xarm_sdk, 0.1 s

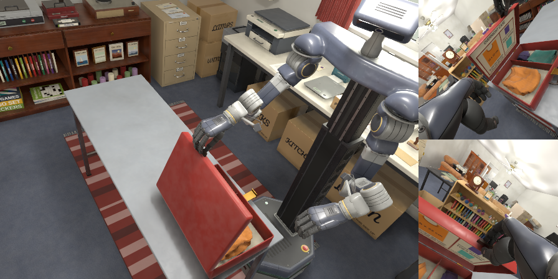R 596 -106 371, 35 -1 -94, 93 -2 35, 8, tips 15 36 124, 21 59 125, 4 59 125, -13 58 122, -28 58 109. L 410 273 277, 12 -6 -99, -89 43 -14, 45, tips 15 -17 124, 21 -77 125, 4 -77 125, -13 -77 122, -27 -79 109. Base. Camera 1062 479 1120, -47 -56 -68, -84 53 13
right.set_servo_cartesian([596.1, -106.4, 371.0, 159.2, 0.1, 88.9])
right.set_gripper_position(74)
right.move_thumb(15.0, 35.6, 124.2)
right.move_index(20.5, 58.7, 124.7)
right.move_middle(4.0, 59.3, 125.2)
right.move_ring(-13.0, 58.0, 121.7)
right.move_little(-27.9, 57.6, 109.2)
left.set_servo_cartesian([410.3, 273.4, 277.2, -172.0, -0.3, -115.6])
left.set_gripper_position(397)
left.move_thumb(15.2, -17.0, 124.1)
left.move_index(21.1, -76.6, 125.2)
left.move_middle(3.6, -77.1, 125.1)
left.move_ring(-12.7, -77.0, 121.5)
left.move_little(-27.1, -78.9, 109.4)
base.move(0.0, 0.0, 0.0)

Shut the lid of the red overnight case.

right.set_servo_cartesian([575.3, -106.1, 362.1, 155.9, 0.2, 88.9])
right.set_gripper_position(99)
right.move_thumb(15.1, 34.0, 124.1)
right.move_index(20.5, 60.7, 125.7)
right.move_middle(4.0, 60.2, 125.2)
right.move_ring(-13.0, 61.0, 121.7)
right.move_little(-27.9, 61.6, 109.2)
left.set_servo_cartesian([410.3, 273.5, 277.3, -171.9, -0.2, -115.6])
left.move_thumb(15.5, -17.3, 124.1)
left.move_index(21.0, -77.1, 125.2)
left.move_middle(3.6, -77.2, 125.1)
left.move_ring(-12.7, -77.2, 121.5)
left.move_little(-27.0, -78.9, 109.4)
